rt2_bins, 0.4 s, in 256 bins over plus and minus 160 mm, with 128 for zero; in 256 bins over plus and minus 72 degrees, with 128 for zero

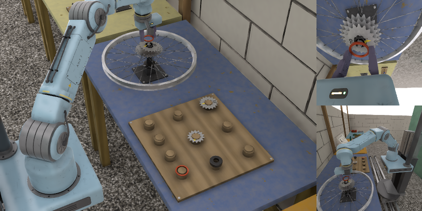R 577 426 989, 0 0 -100, -100 -9 0, 43. Base. Camera -16 -909 1949, 33 66 -67, 89 -45 -1

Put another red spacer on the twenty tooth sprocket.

0 128 128 126 128 128 128 136 128 128 128
